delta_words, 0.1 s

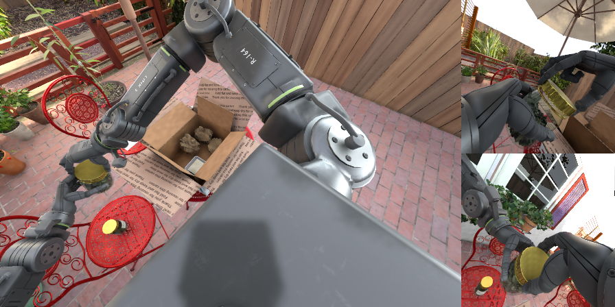R -397 406 176, -37 91 -17, -89 -40 -20, 62, tips 10 2 104, 19 76 107, 6 77 105, -8 36 47, -19 36 42. L -413 449 171, 55 35 76, 75 19 -63, 66, tips 10 -1 105, 17 -79 106, 3 -79 105, -11 -81 102, -24 -79 90. Camera 1431, 0 87 49, 100 0 0

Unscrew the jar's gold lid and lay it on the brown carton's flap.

R left 2 away 2 tipaway 10 ccw 26 tipleft 5 close 15t506550487i497477499m500475495r500500500l500500500 L left 3 near 2 tipnear 3 cw 7 tipright 1 close 15t506451488i500528498m501513499r501510501l500503501
